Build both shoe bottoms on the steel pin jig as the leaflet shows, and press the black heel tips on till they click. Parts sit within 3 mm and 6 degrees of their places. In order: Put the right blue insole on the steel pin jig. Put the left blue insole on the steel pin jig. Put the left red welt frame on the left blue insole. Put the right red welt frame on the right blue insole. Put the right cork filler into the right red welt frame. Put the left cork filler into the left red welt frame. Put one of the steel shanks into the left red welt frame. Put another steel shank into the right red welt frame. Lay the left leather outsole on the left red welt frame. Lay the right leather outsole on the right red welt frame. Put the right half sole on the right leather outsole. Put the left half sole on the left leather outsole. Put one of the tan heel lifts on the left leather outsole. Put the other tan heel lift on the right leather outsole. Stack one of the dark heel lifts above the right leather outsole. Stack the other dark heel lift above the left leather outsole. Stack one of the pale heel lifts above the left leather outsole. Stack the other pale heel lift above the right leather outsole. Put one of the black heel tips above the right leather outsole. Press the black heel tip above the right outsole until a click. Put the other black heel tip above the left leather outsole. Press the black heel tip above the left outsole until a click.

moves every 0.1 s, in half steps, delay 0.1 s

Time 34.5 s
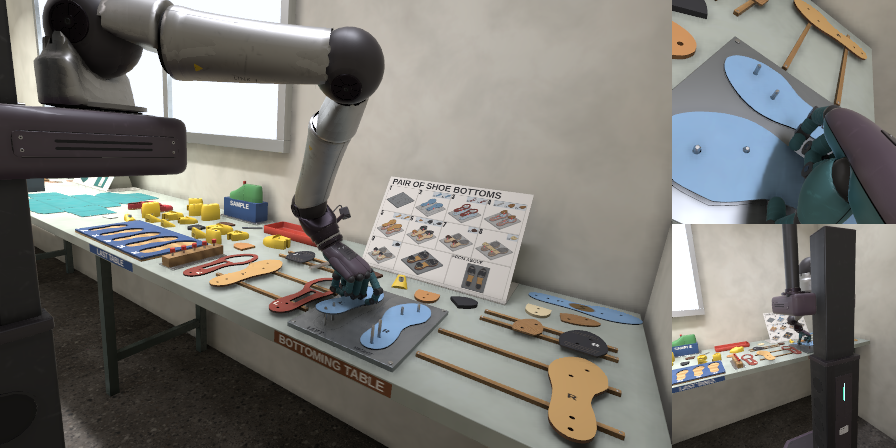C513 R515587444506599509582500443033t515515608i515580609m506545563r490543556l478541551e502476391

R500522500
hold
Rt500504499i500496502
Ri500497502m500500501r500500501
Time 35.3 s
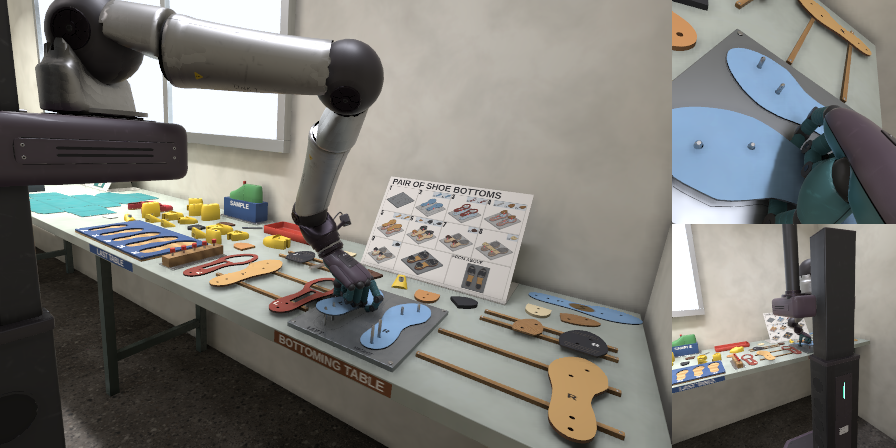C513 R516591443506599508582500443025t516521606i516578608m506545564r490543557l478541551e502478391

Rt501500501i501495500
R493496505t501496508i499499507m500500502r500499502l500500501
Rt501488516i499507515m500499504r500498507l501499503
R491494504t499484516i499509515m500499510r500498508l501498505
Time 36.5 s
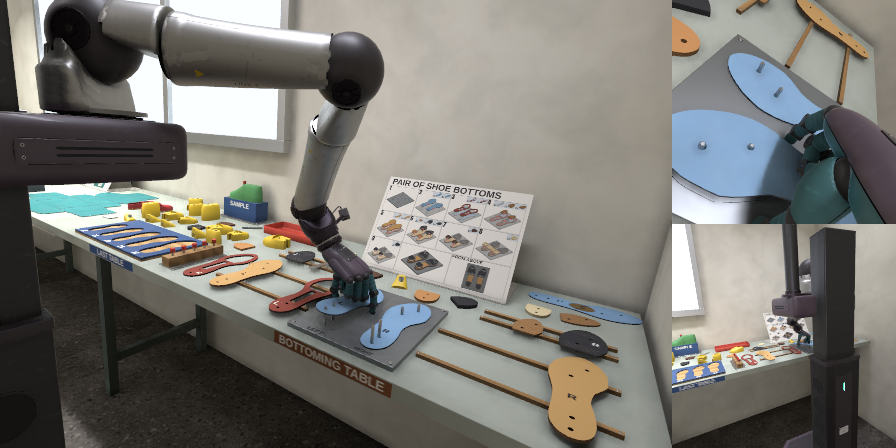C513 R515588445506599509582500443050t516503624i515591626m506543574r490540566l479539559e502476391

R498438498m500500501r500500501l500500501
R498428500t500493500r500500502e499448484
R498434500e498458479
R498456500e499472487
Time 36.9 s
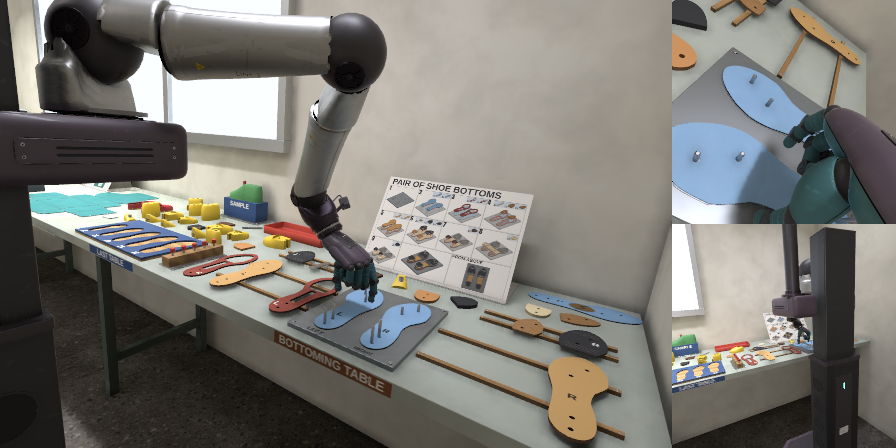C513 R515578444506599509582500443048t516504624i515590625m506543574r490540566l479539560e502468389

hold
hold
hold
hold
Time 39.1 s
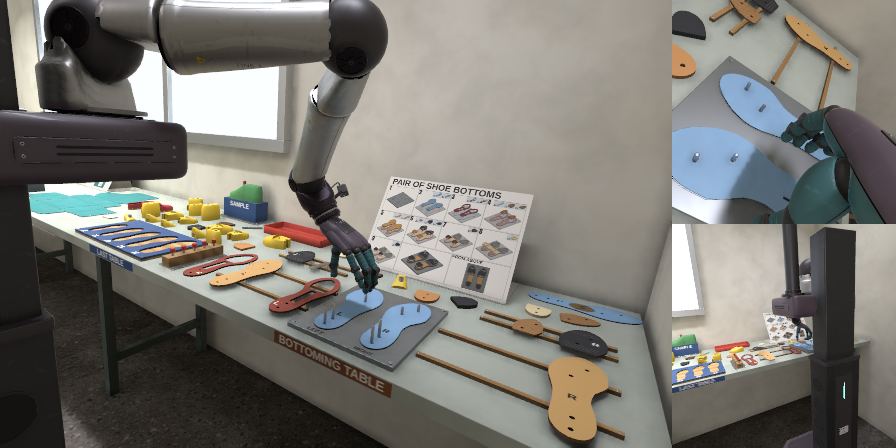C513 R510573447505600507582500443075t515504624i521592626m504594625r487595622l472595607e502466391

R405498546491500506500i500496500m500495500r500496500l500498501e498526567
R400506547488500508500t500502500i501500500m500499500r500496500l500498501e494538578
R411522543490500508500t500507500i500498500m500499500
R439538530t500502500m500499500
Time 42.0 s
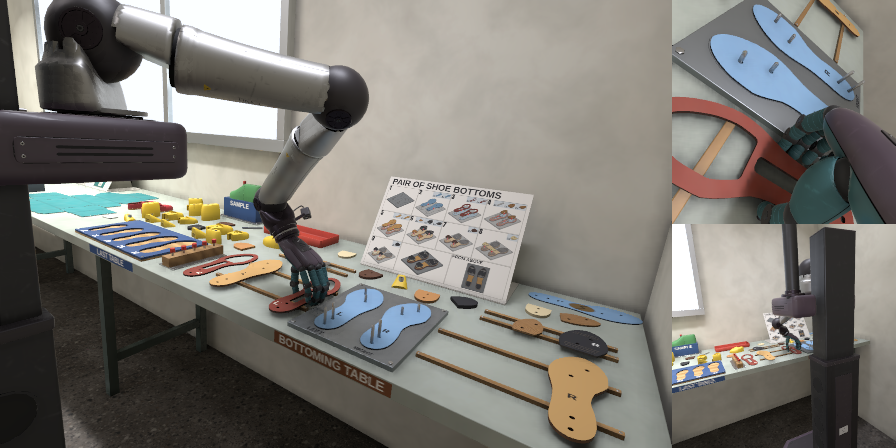C513 R489590456500600499582499443052t515512625i521580625m504578626r487580622l472583609e499484411

Ri500501500m500494500r500495500
Rt500504500i500498500m500499500r500495500l500495500
Rt500511499i500495500m500500499
Rt500516498i500492499m500500499
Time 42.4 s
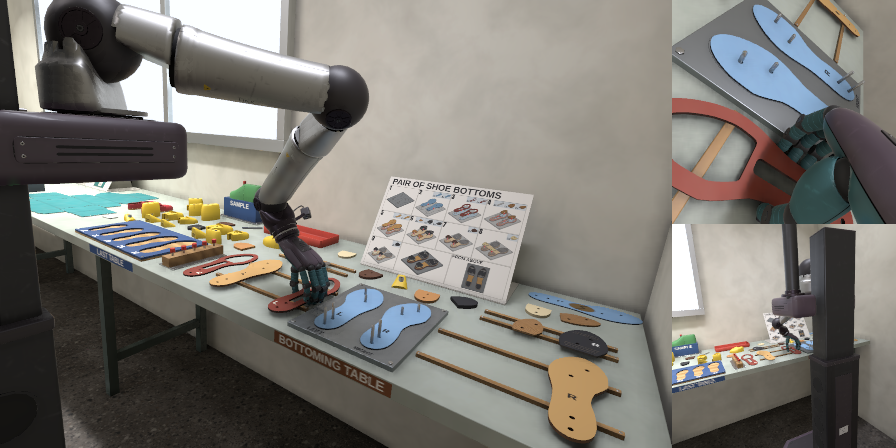C513 R489590456500600499582499443051t515511625i521579625m504576626r487575622l472576609e499484411

Rm500498499
Rt500514498i500492499m500495499l500498500
Rr500497499
hold
hold
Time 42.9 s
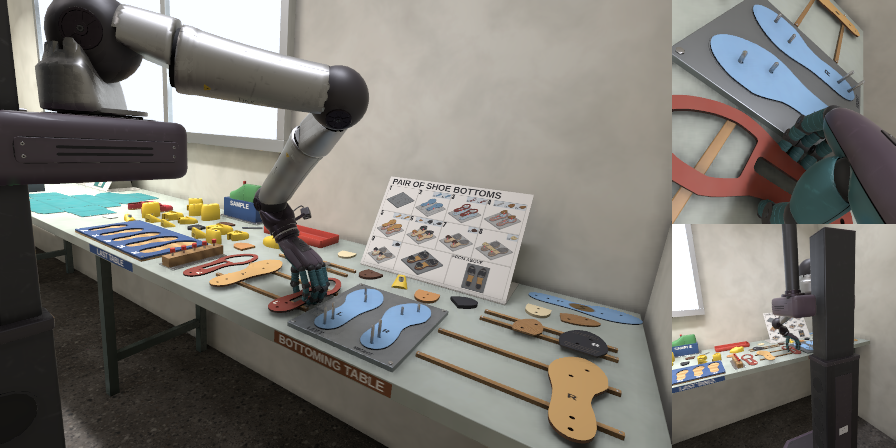C513 R489590456500600499582499443049t516513624i521579625m504576625r487575621l472573609e499484411

R498482500
R498460498
R503428496
R512410490
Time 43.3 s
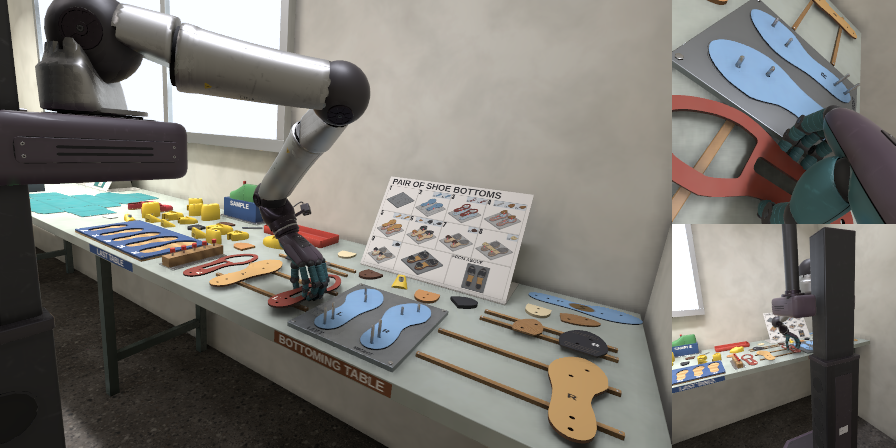C513 R489584456500600500582499443049t516513624i521579625m504576625r487575621l472573609e499479410

R543420472502498498500e514434442
R575444454504498499500e513438417
R601472437505496497500e509450406
R608490433505496497500e504458413
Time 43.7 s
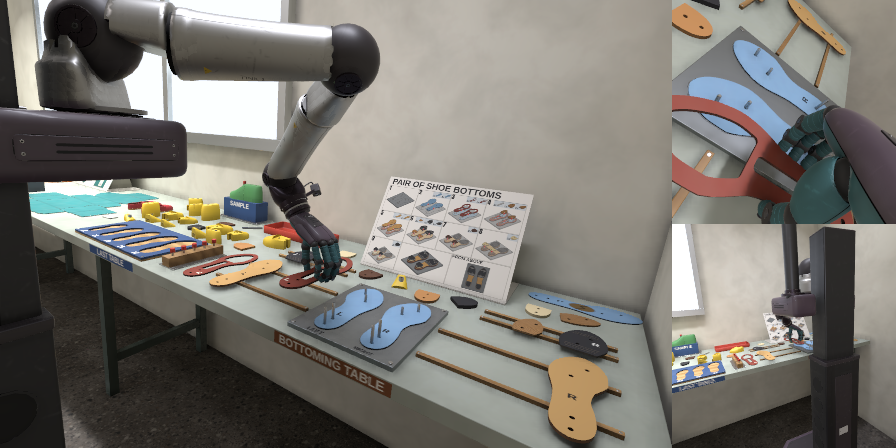C513 R499573450501600502583500444049t516513624i521579625m504576625r487575621l472573609e501468398

R594512440505496497500e501482429
R573524454505498497500e500498451
R545524473e500510471
R521512486
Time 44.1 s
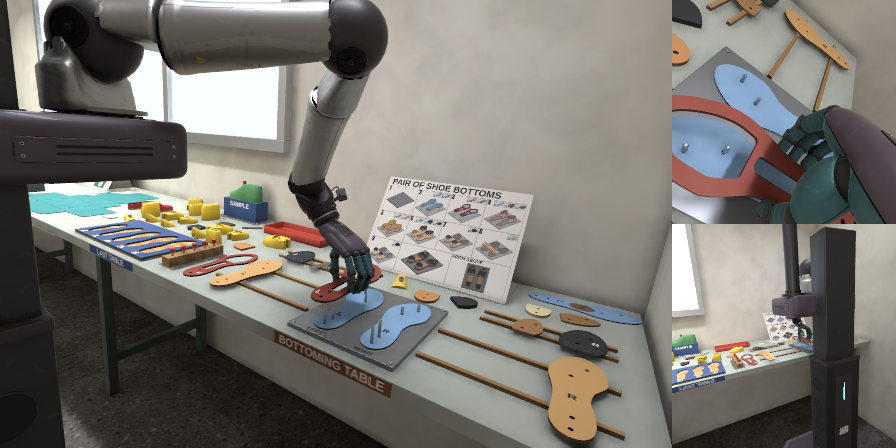C513 R514576442502600504584500445049t516513624i521579625m504576625r487575621l472573609e502467388

R505504495
hold
hold
R496502499500500498500
R496506499t499514498r501498500
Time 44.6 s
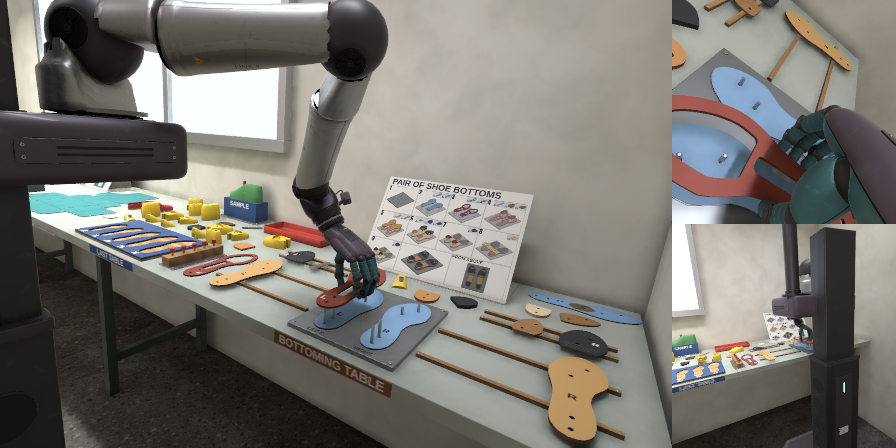C513 R514577441503600504584500445049t516513624i521579625m504576625r487575621l472573609e502467387

R496508499
R498510500
R498512500
R498514500
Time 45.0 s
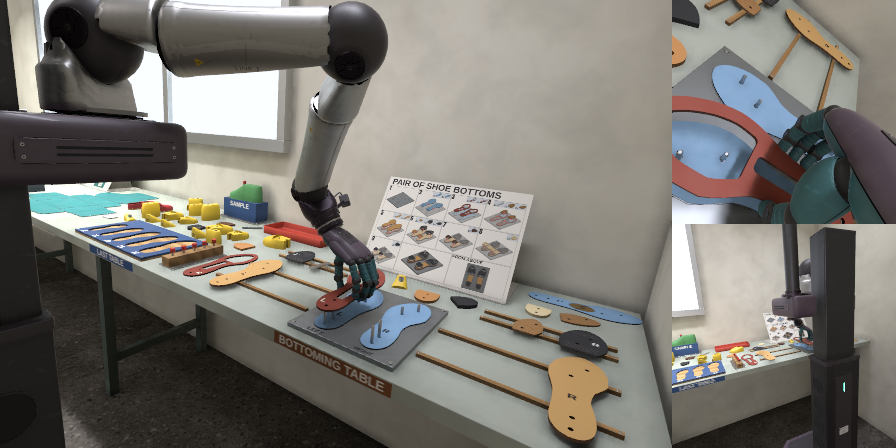C513 R514579441503600504584499445049t515513624i521578625m504576625r488575622l472573609e502469388

hold
R498504500
hold
hold
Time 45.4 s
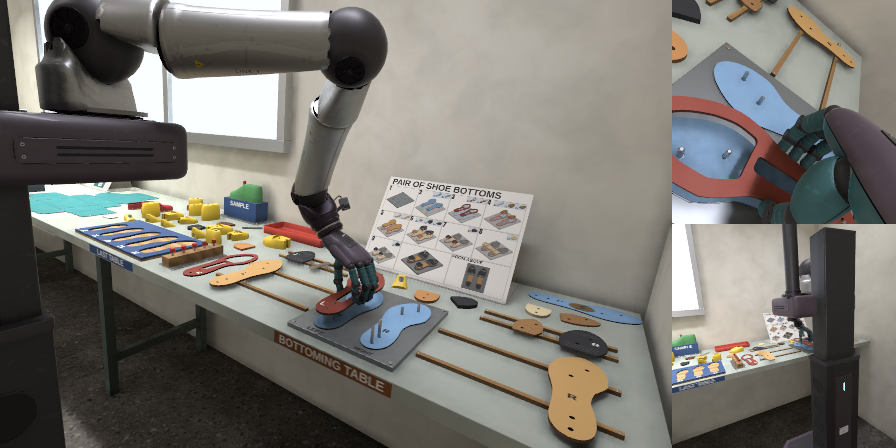C513 R514580441503600504584500445049t515513624i521578625m504576625r488575622l472573609e502470389

R498508500498500500500
R498518500496500501500
R498524500495502503500
R500526500495502503500
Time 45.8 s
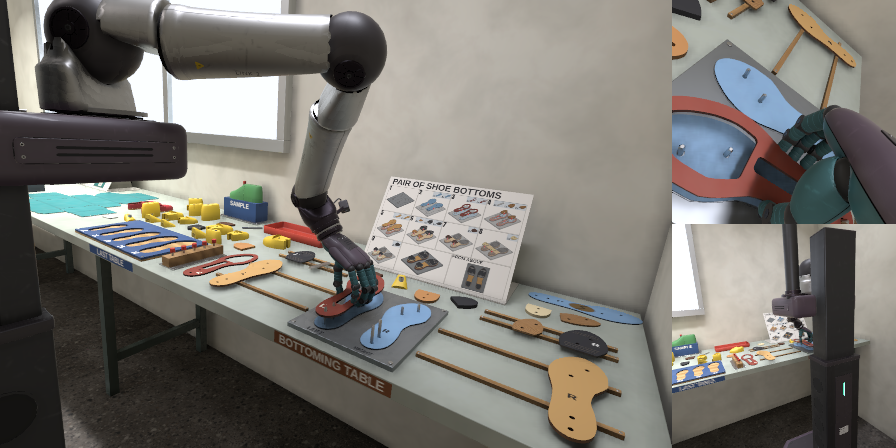C513 R514583441503600502583499445049t515513624i521578625m504576625r488575622l472573609e502471390

R498526500495502503500
R500524500
R498516500498500502500
hold
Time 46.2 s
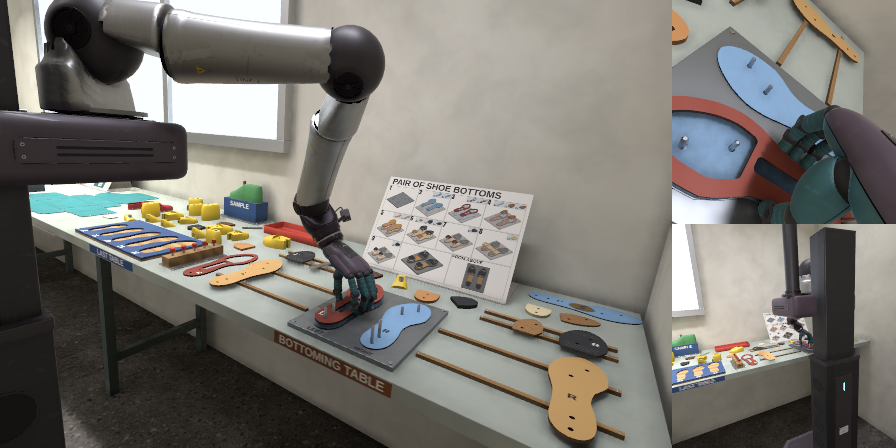C513 R514587441501600500583499444049t515513624i521578625m504576625r488575622l472573609e502474392

hold
hold
R498500500t500510499i500494499m500497499r500498500
Rt500503500i500498500m500499500r500499500
Rt500499500i500501500m500501500r500501500l500501500
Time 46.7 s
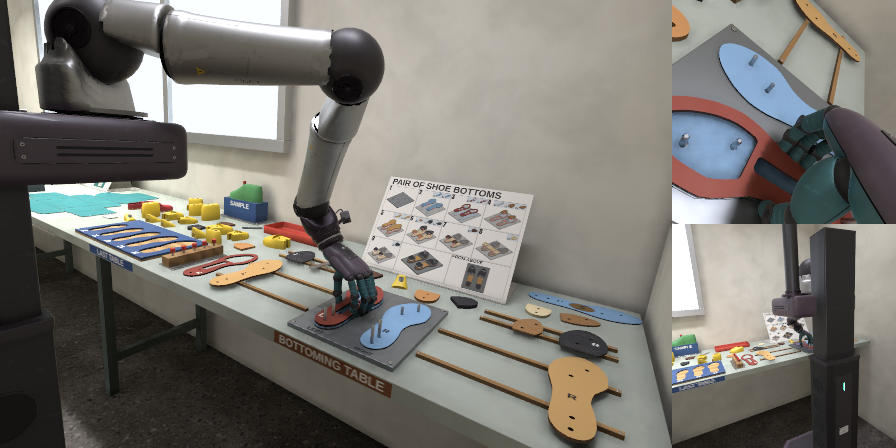C513 R514587441501600500583499444050t515513624i521579625m504576625r488575622l472573609e502475393

Rt500497500i500503500m500503500r500503500l500504500
Rt500495500i500505500m500505500r500506500l500506500
Rt500494500i500507500m500510500r500510500l501512500
Rt500494500i500504500m500511500
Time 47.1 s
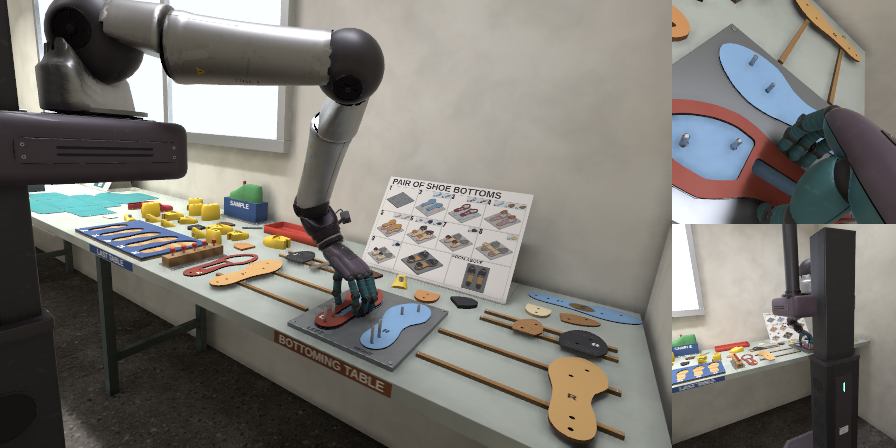C513 R514587441501600500583499444059t515508624i521584625m504581625r488581622l472580610e502475393

Rt500497500m500509500
R498494498t500501500m500506500l500503500
R500472498m500503500l500502500e502484492
R500444500t500502500m500499500
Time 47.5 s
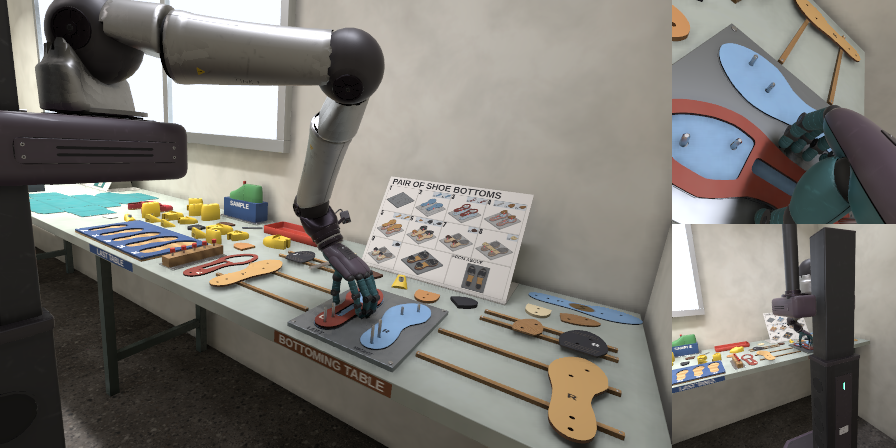C513 R514586441501600500583499444067t515507624i521585625m504591625r488586622l472588609e502474392

R498428500m500496500
R498428500e498452481
R498450498m500497500
hold
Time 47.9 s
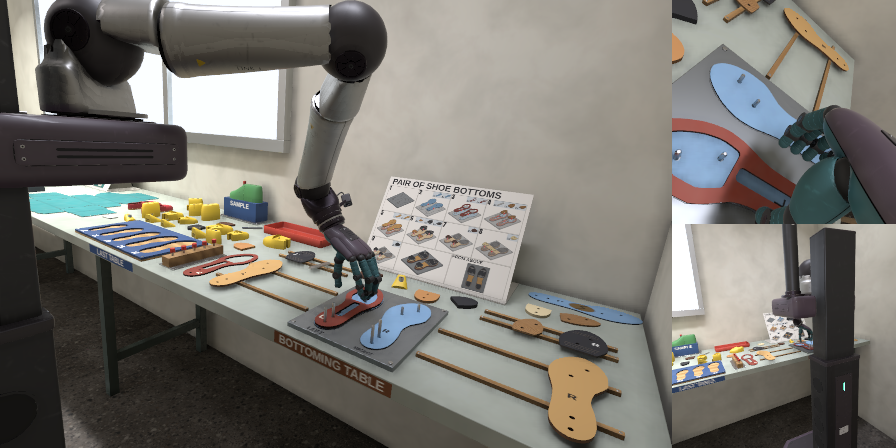C513 R514575441501600500583499444064t515507624i521585625m504587625r488586622l473588609e501466389

hold
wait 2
Ri500501500m500499500
Rt500496501i499506501m500489498r500493499l500499500
Rt500489501i497513501m501467479r500472489l502482500
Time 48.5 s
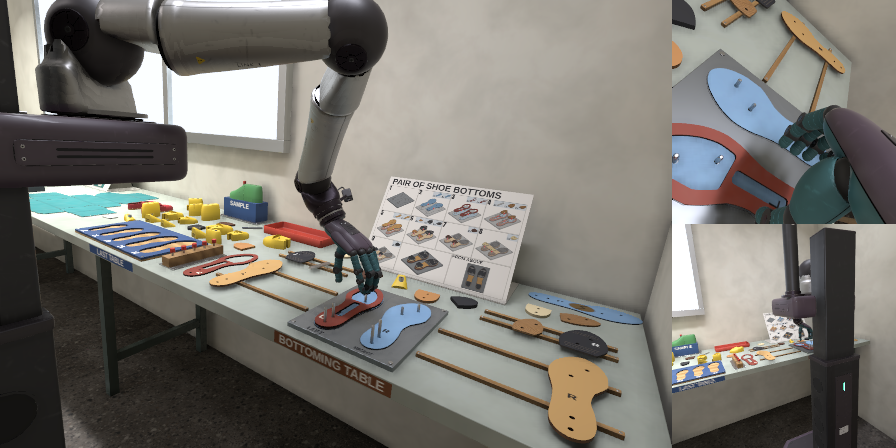C513 R514574441501600500583499444064t515507624i521586625m504585625r488586622l473588609e501465389

Rt500483499i495516499m502461461r502456466l506458487
Rt500485498i495513497m502472458r502464450l507454464
Rr502483458l504472453
Ri499503499l501492466
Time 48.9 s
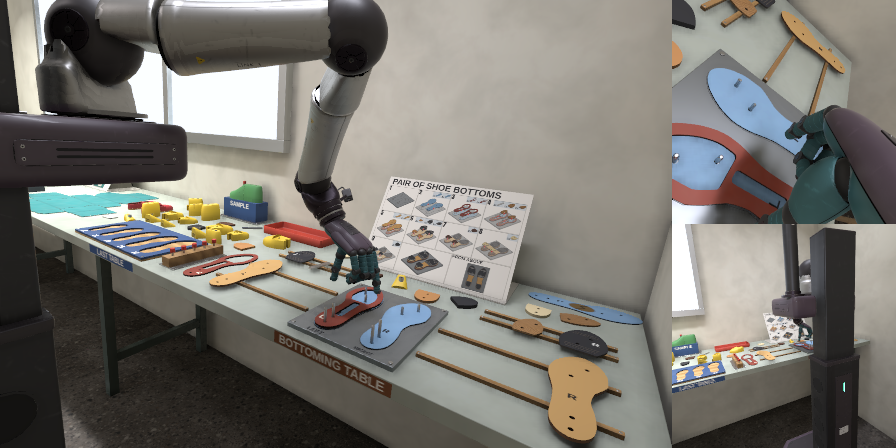C513 R514574441501600500583499444070t515490624i516604624m506544584r490540579l479540585e501465389

Rm500499494l500500487
Rm500500496r500500498l500501496
Rl500501497
R486488507
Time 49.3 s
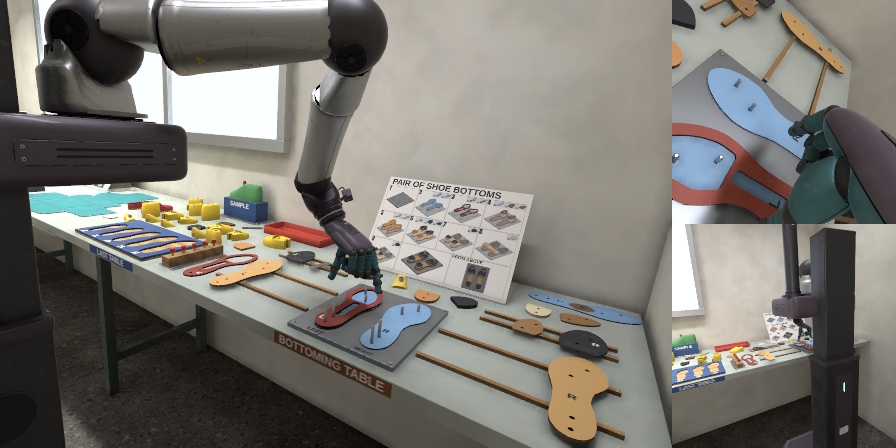C513 R514574441501600500583499444072t515488623i515606624m506543575r490540567l479538562e501465389

R467470522m500500499
R438462540t500511502i500489502
R412472559e500506561
R393488572t500513501i500487501e497526583
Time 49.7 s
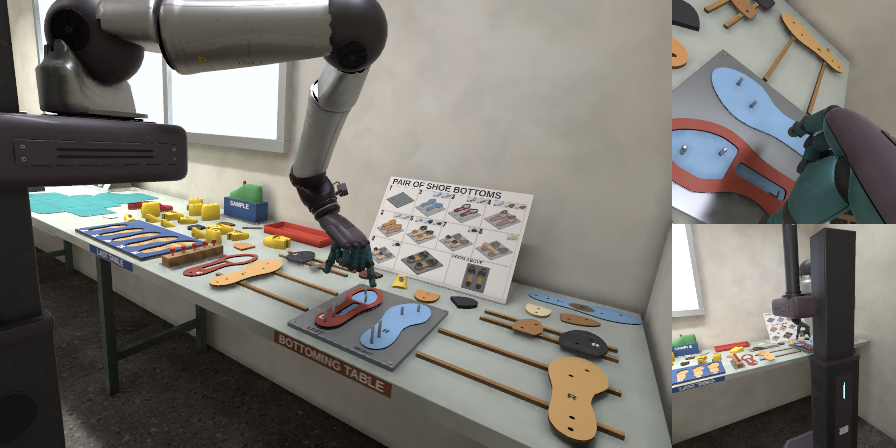C513 R508570445501600500583499444063t515493624i515599625m506543574r490540566l478539560e501464394

R386498576t500509497i500489493e492538596
R384500578t500509492i500490489e487538601
R384498576500502502500t500507491i500496492e481542602
R384498578t500503494i500499495e471540608
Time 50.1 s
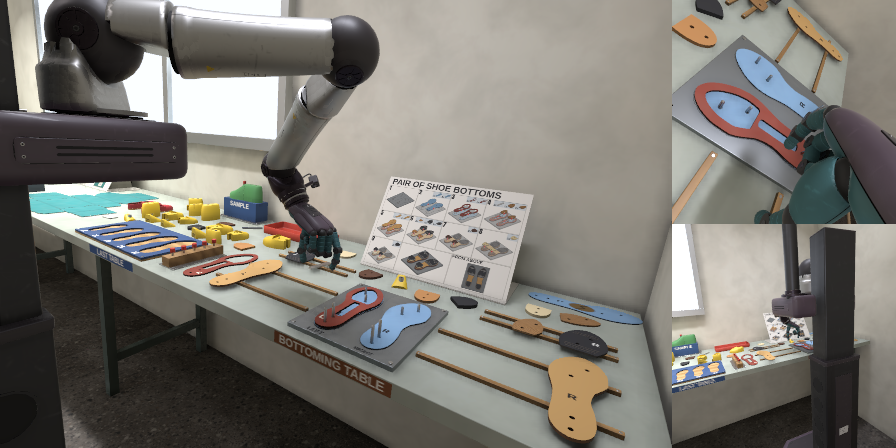C513 R489569459501600500583499444041t515507620i516584617m506543574r490540566l478539560e499470411

R384500576t500502498i500499500e466542605
R384500578t500500499i500499499e457538609
R384500576t497501498e445512619
R384500576500500500500t500500498e434500623
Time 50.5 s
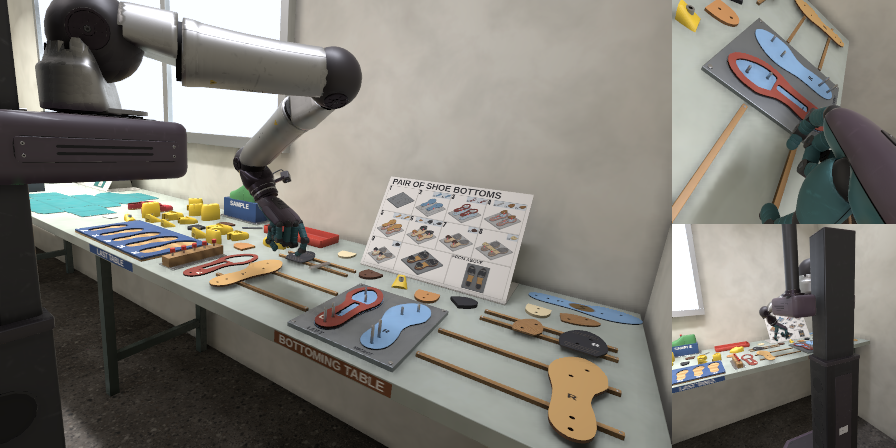C513 R469569472501600500583499444038t515510616i516583616m506543574r490540566l478539560e492476430

R384498576e421488624
R384498576e418496612
R384498578
R384498576500502502500e404504597
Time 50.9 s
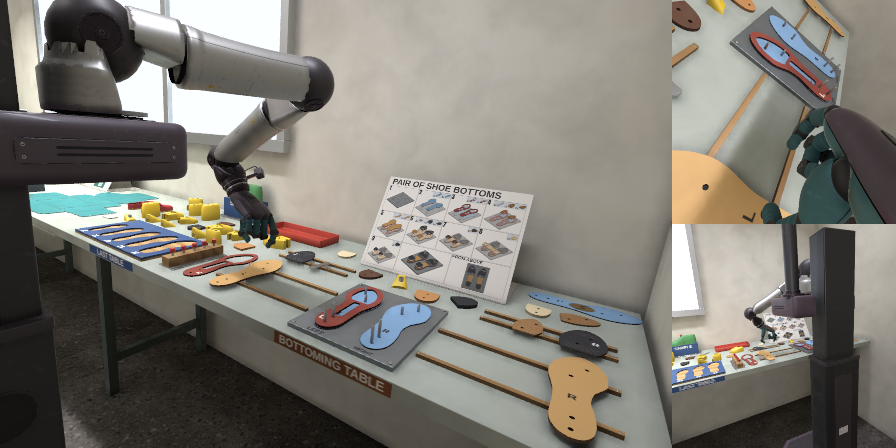C513 R448569486501600499582499443038t515510614i516583615m506543574r490540566l478539560e478475451

R384500576e395500593
R393512572e398510579
R405536564e403534564
R429566545e419556544
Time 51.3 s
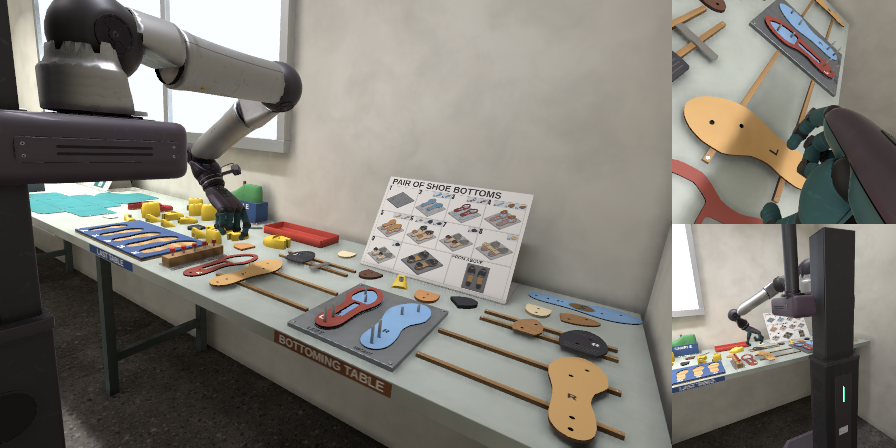C513 R429570500500600499582499443038t515510614i516583615m506543574r490540566l478539560e460477465

R460584524e444564523
R486576507e467552510
R498548498
R501520496
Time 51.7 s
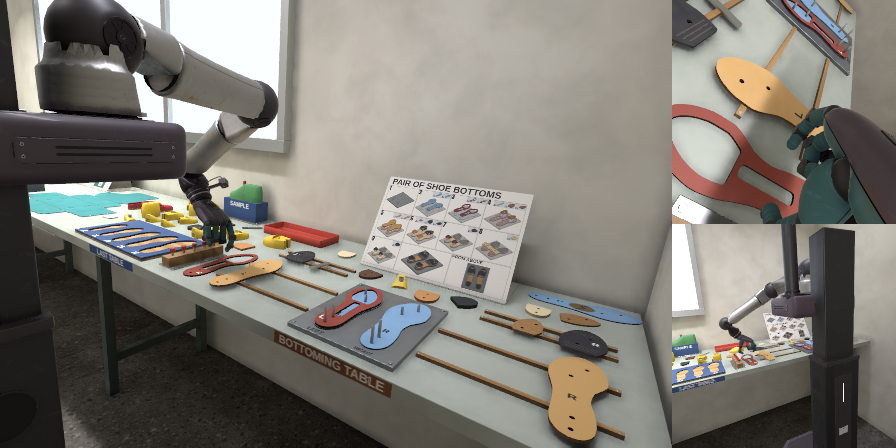C513 R422583504500600499582499443038t515510614i516583615m506543574r490540566l478539560e453487468

hold
hold
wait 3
R503498496
hold
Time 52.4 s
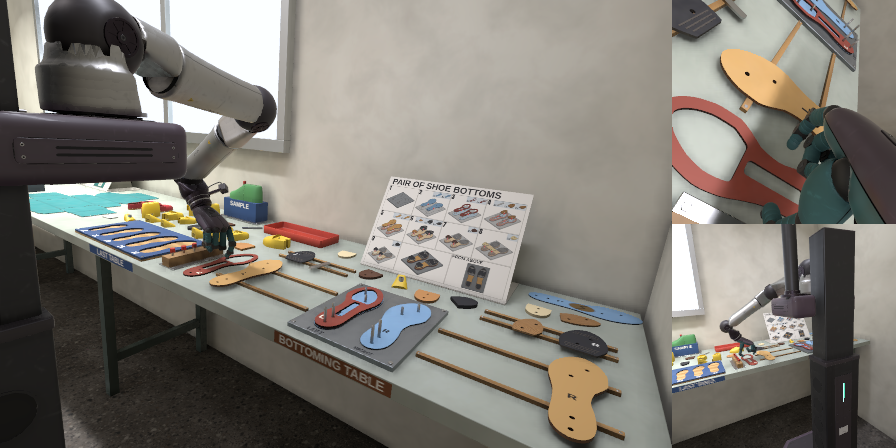C513 R422585504500600499582499443038t515510614i516583615m506543574r490540566l478539560e453487468

hold
hold
R498518498502498500500
R498534498
R498542498
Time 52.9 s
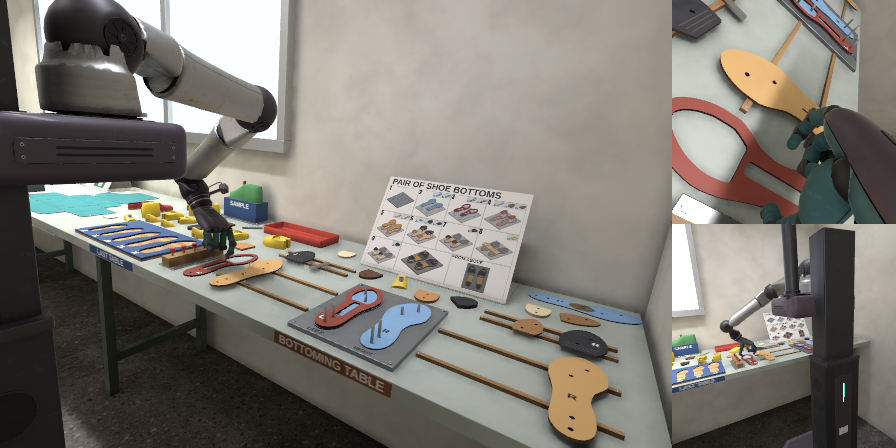C513 R422586504500600500582500443038t515510614i516583615m506543574r490540566l478539560e452488468

R498536498500498500500
R498526498
R501520496
hold
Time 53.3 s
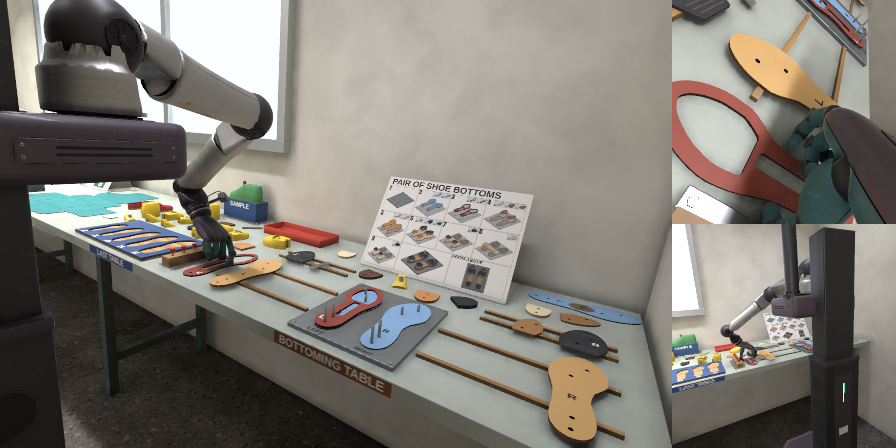C513 R422592504500600499583500444038t515510614i515583615m506543574r490540566l478539560e450491469

Rt500503496i500495493
Rt501505493
R503508496500500498500t501506494i501496494
Rt501504496i501496498
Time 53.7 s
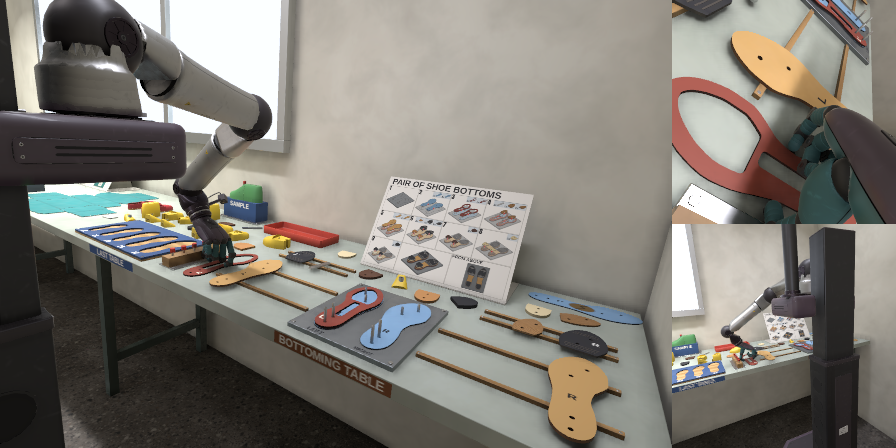C513 R422594504500600500583500444032t515514609i516578609m506543574r490540566l478539560e450492468

Rt500501500i500501500
Rt500502500i500497500m500500499r500500499l501500499
Rt500504500i500496500m500500497r500500497l501500497
hold
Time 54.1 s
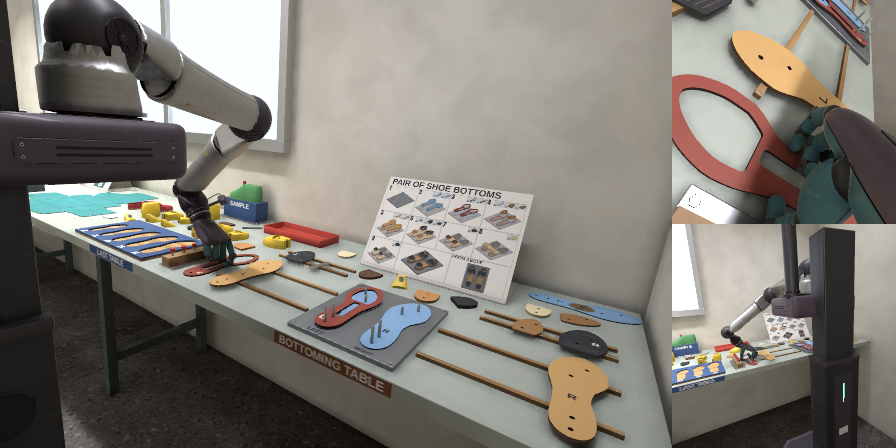C513 R422594504500600500583500444030t516516608i516578608m506543574r490540566l479539559e450492468

Rm500500497r500500497
Rm500500497r500500497l500500498
Rm500500497l500501498
Rm500500497r500501498l500501498
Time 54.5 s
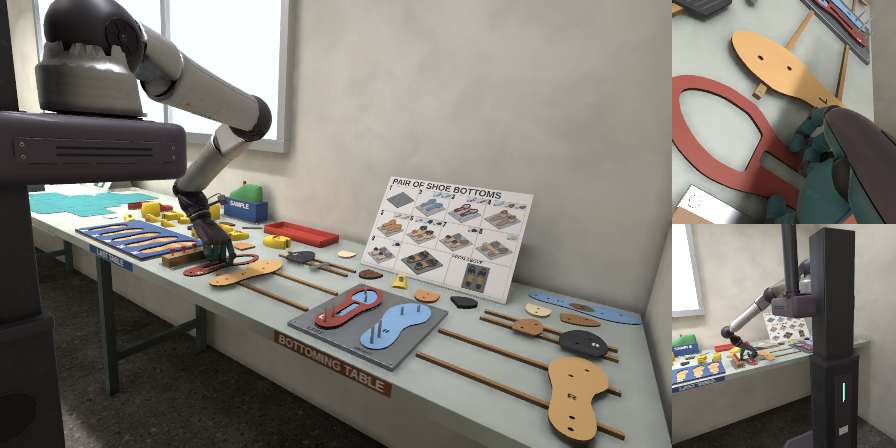C513 R422594504500600500583500444030t516516608i516578608m506543569r490540562l479539556e450492469

hold
hold
Rm500501499r500501499l500501499
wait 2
R498482498
R498460498
